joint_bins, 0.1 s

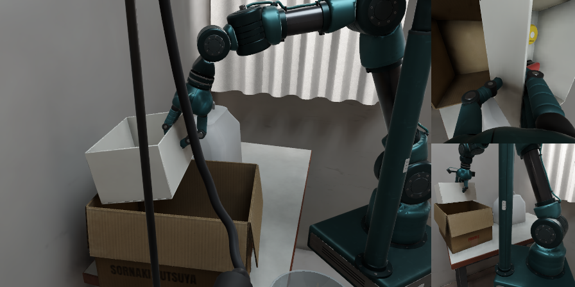R joints -67 17 91 1 53 13, 257 557 348, 14 31 -94, 58 75 33, 0, tips 0 -10 142, 35 5 146, 12 5 146, -12 5 146, -35 5 146. Camera -515 855 694, 82 -42 -40, -46 -89 -1

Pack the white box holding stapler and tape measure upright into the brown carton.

128 129 139 128 115 129 0 128 128 128 128 128 128 128 128 128 128 128 128 128 128 128
